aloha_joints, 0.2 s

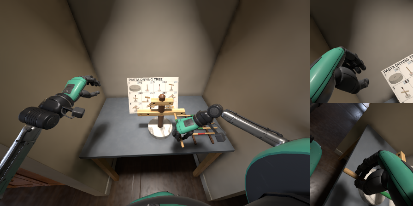R joints -11 62 -4 124 85 -65 -54, 324 -223 182, 4 0 -100, 21 98 1, 7, tips 15 34 124, 24 56 126, 6 57 125, -10 40 62, -21 39 56. L joints 14 37 -14 122 29 -32 20, 547 134 402, 68 -39 -63, -60 19 -77, 20, tips 15 -30 125, 21 -64 125, 4 -64 125, -12 -65 122, -28 -67 109. Torso joints 366. Base. Head -15 40. Camera 93 -21 671, 72 -19 -67, -25 -97 1
[0.248, 0.640, -0.246, 2.132, 0.507, -0.551, 0.343, 0.20, 0.015, -0.030, 0.125, 0.021, -0.064, 0.125, 0.004, -0.064, 0.125, -0.012, -0.065, 0.122, -0.028, -0.067, 0.109, -0.199, 1.081, -0.075, 2.159, 1.484, -1.127, -0.935, 0.08, 0.015, 0.034, 0.124, 0.024, 0.056, 0.126, 0.006, 0.057, 0.125, -0.010, 0.040, 0.062, -0.021, 0.039, 0.056, 0.366, 0.000, 0.000, 0.000, -0.256, 0.706]

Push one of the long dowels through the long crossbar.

[0.248, 0.640, -0.246, 2.132, 0.507, -0.551, 0.343, 0.21, 0.015, -0.029, 0.125, 0.021, -0.065, 0.126, 0.004, -0.064, 0.125, -0.012, -0.065, 0.122, -0.027, -0.068, 0.109, -0.194, 1.081, -0.077, 2.157, 1.488, -1.132, -0.934, 0.00, 0.016, 0.047, 0.120, 0.022, 0.049, 0.123, 0.006, 0.052, 0.123, -0.010, 0.040, 0.059, -0.021, 0.039, 0.054, 0.366, 0.000, 0.000, 0.000, -0.256, 0.705]
